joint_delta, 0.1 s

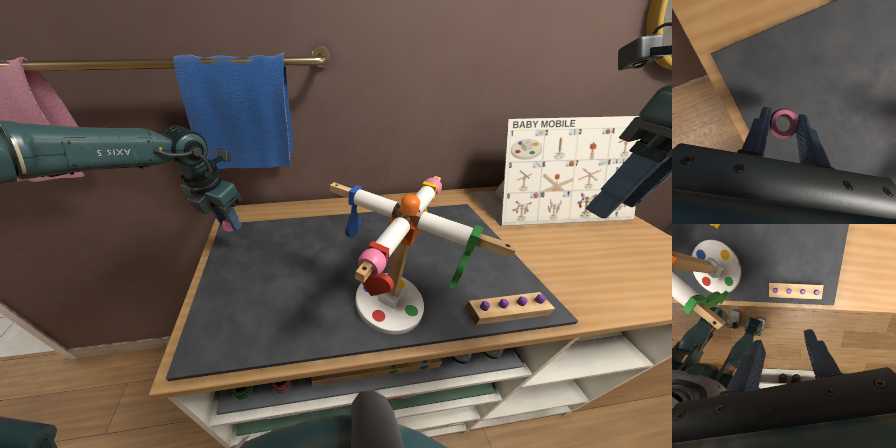R joints 125 61 -94 105 -67 106 17, 403 -289 1158, 6 4 -100, 50 -87 0, 48. L joints 111 48 -125 82 -74 62 8, 562 321 941, 18 -7 -98, -33 -94 0, 31. Torso joints 384. Base. Head 7 39. Camera 115 10 1323, 77 9 -63, 12 -99 0

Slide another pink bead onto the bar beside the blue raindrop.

L509412499451563612649470 B500500500 E499500
